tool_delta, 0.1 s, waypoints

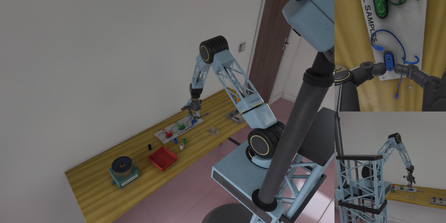R 167 986 1271, -3 100 6, -47 -7 88, 14, tips 0 -20 157, 30 124 158, 0 17 160, -30 124 157. Base. Camera 1051, -3 59 81, 100 5 0

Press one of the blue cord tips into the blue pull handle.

R500500501500500500501t500499501i500501499m500500500r500501499 B500500500
